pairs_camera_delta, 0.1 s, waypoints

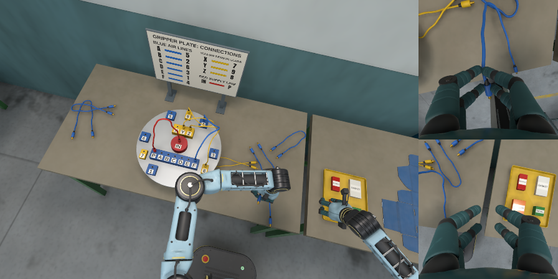R 482 264 959, 1 -1 100, 100 5 -1, 23, tips 19 -19 131, 19 20 131, -19 20 131, -19 -20 131. L 223 229 1003, -7 41 91, 88 46 -14, 0, tips 19 -3 127, 19 -18 132, -19 -12 130, -19 11 130. Base. Camera 1939, 7 -41 -91

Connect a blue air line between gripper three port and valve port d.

R: position x=+0 y=+0 z=+0 rotation rx=-0.1 ry=+0.0 rz=+0.0 thumb thumb_x=+0 thumb_y=+0 thumb_z=+0 index index_x=+0 index_y=+0 index_z=+0 middle middle_x=+0 middle_y=+0 middle_z=+0 ring ring_x=+0 ring_y=+0 ring_z=+0 | L: position x=-12 y=+16 z=+63 rotation rx=+2.0 ry=+1.2 rz=-0.4 thumb thumb_x=+0 thumb_y=-15 thumb_z=-10 index index_x=+0 index_y=+33 index_z=-19 middle middle_x=+0 middle_y=+32 middle_z=-20 ring ring_x=+0 ring_y=-30 ring_z=-18 | base forward=+0 left=-1 turn_left=-0.1
